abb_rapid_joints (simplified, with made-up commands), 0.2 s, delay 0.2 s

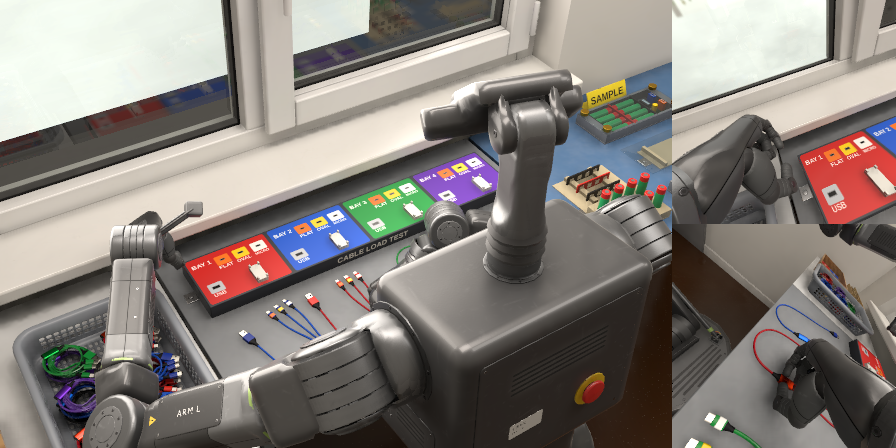R joints 33 40 -52 116 68 -69 -37, 329 -72 -5, 0 0 -100, -2 100 0, 2, tips 18 34 106, 19 59 107, 6 44 67, -10 40 60, -21 40 54. L joints 46 41 -36 90 52 -54 34, 611 210 105, 12 -41 -90, -99 1 -13, 13, tips 17 -27 106, 17 -67 108, 6 -43 75, -10 -40 66, -22 -39 60. Torso joints 244. Base. Camera -482 551 1160, 64 -39 -67, -52 -85 0
T_ROB_R: MoveAbsJ [32.6,39.7,-51.7,116.2,68.0,-68.8,-36.8], v10, fine, tool0;
T_ROB_R: g_MoveTo 2.0;
T_ROB_R: Set_thumb [17.7,34.0,105.8];
T_ROB_R: Set_index [18.8,58.5,107.0];
T_ROB_R: Set_middle [6.3,43.5,67.2];
T_ROB_R: Set_ring [-10.1,40.3,59.8];
T_ROB_R: Set_little [-21.2,40.0,54.3];
T_ROB_L: MoveAbsJ [46.2,40.8,-36.4,90.2,52.4,-54.0,34.0], v10, fine, tool0;
T_ROB_L: g_MoveTo 12.5;
T_ROB_L: Set_thumb [17.1,-27.5,106.2];
T_ROB_L: Set_index [17.2,-66.6,108.1];
T_ROB_L: Set_middle [6.3,-43.4,74.6];
T_ROB_L: Set_ring [-9.9,-39.9,65.7];
T_ROB_L: Set_little [-21.7,-38.9,59.9];
Set_torso [244.4];
Set_base [0.0,0.0,0.0];

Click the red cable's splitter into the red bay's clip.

T_ROB_R: MoveAbsJ [36.4,41.1,-47.9,127.4,65.7,-74.2,-27.7], v300, fine, tool0;
T_ROB_R: g_MoveTo 0.0;
T_ROB_R: Set_thumb [18.2,41.5,102.4];
T_ROB_R: Set_index [19.8,50.3,104.3];
T_ROB_R: Set_middle [6.3,44.5,63.4];
T_ROB_R: Set_ring [-10.1,41.3,57.0];
T_ROB_R: Set_little [-21.4,41.4,51.4];
T_ROB_L: MoveAbsJ [46.3,40.8,-36.4,90.3,52.4,-54.1,34.1], v10, fine, tool0;
T_ROB_L: g_MoveTo 12.8;
T_ROB_L: Set_thumb [17.1,-27.7,106.5];
T_ROB_L: Set_index [16.9,-66.2,108.3];
T_ROB_L: Set_middle [6.0,-43.7,74.4];
T_ROB_L: Set_ring [-10.0,-40.0,65.6];
T_ROB_L: Set_little [-21.4,-38.9,60.0];
Set_base [-0.1,0.0,0.0];
